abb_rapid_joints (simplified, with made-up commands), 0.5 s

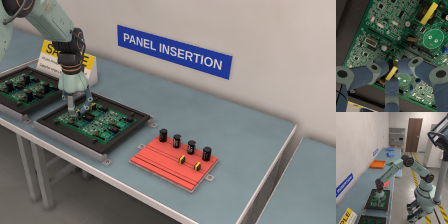R joints -23 38 87 -5 47 116, 505 220 55, 1 0 -100, -1 -100 0, 14, tips 0 -13 146, 14 7 147, -14 8 146. Torso joints 274. Base. Camera -161 -539 682, 72 44 -54, 54 -84 4
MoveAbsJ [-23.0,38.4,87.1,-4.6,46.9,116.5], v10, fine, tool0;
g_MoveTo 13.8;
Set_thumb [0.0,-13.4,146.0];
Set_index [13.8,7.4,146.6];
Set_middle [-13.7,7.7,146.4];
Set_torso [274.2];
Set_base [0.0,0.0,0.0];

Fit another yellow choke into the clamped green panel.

MoveAbsJ [-23.0,39.1,87.1,-5.4,46.4,117.1], v20, fine, tool0;
g_MoveTo 0.0;
Set_thumb [0.0,-4.6,141.9];
Set_index [1.0,0.9,139.7];
Set_middle [-0.7,1.6,139.4];
